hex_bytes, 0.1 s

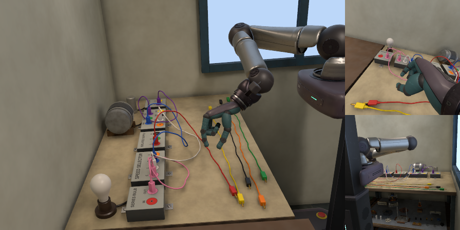R 85 458 820, -22 88 -42, -97 -17 16, 11, tips 15 28 124, 15 65 125, 7 43 74, -10 40 66, -21 39 60. Base. Camera 580, -3 40 92, 100 8 0

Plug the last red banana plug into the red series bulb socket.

8197978B08A9809796E28800800800800800800800800800800800800800800800800800800
